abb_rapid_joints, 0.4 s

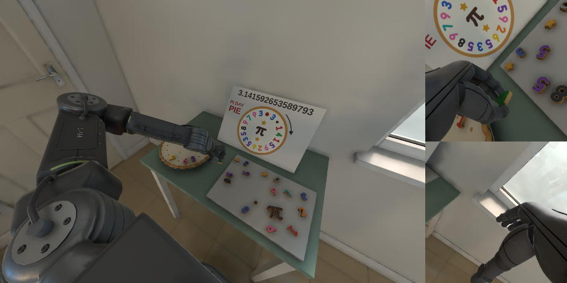R joints 140 67 -125 109 87 -66 41, 521 -318 328, 0 0 -100, 100 0 0, 81, tips 13 -10 103, 18 89 104, 3 90 105, -11 90 102, -24 88 86. L joints 99 71 -122 125 42 -48 67, 467 259 84, 0 0 -100, -99 15 0, 16, tips 13 -26 105, 20 -53 106, 5 -54 105, -8 -35 50, -18 -34 45. Torso joints 709. Base. Camera 121 47 584, 59 41 -69, 57 -82 0
T_ROB_R: MoveAbsJ [139.6,66.8,-125.0,108.7,87.2,-66.3,41.0], vmax, fine, tool0;
T_ROB_R: g_MoveTo 80.6;
T_ROB_R: Set_thumb [12.5,-10.4,103.3];
T_ROB_R: Set_index [17.7,89.0,104.3];
T_ROB_R: Set_middle [3.3,89.6,105.3];
T_ROB_R: Set_ring [-10.5,89.9,102.2];
T_ROB_R: Set_little [-23.7,87.8,85.8];
T_ROB_L: MoveAbsJ [99.0,70.6,-122.5,124.8,42.0,-47.8,66.9], vmax, fine, tool0;
T_ROB_L: g_MoveTo 15.6;
T_ROB_L: Set_thumb [12.7,-25.5,104.5];
T_ROB_L: Set_index [20.0,-53.4,105.6];
T_ROB_L: Set_middle [5.3,-54.1,105.1];
T_ROB_L: Set_ring [-8.2,-34.7,50.2];
T_ROB_L: Set_little [-18.0,-33.7,45.4];
Set_torso [709.4];
Set_base [0.0,0.0,0.0];

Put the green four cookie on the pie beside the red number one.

T_ROB_R: MoveAbsJ [139.6,66.8,-125.0,108.6,87.2,-66.3,40.9], vmax, fine, tool0;
T_ROB_L: MoveAbsJ [102.1,78.5,-124.2,108.1,71.3,-32.4,21.1], vmax, fine, tool0;
T_ROB_L: g_MoveTo 0.8;
T_ROB_L: Set_thumb [13.6,-32.2,102.8];
T_ROB_L: Set_index [19.1,-49.8,104.7];
T_ROB_L: Set_middle [5.1,-51.6,104.3];
T_ROB_L: Set_ring [-8.3,-34.4,50.5];
T_ROB_L: Set_little [-17.8,-33.6,45.2];
Set_base [-0.1,0.1,0.0];
